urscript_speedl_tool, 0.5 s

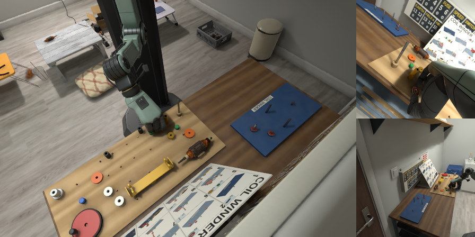R -127 663 404, 0 100 0, 66 0 -75, 13, tips 22 33 129, 23 79 131, 8 52 90, -13 48 80. Base. Camera 673, -4 84 54, 100 5 0

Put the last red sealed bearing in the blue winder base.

speedl(in_tool([0.000, 0.000, 0.000, 0.00, 0.00, 0.00]), a=5)
rq_move(235)
set_thumb([0.001, 0.002, -0.001])
set_index([0.002, -0.010, 0.000])
set_middle([0.000, 0.000, 0.000])
set_ring([0.000, 0.000, 0.000])
set_base([0.000, 0.000, 0.000])
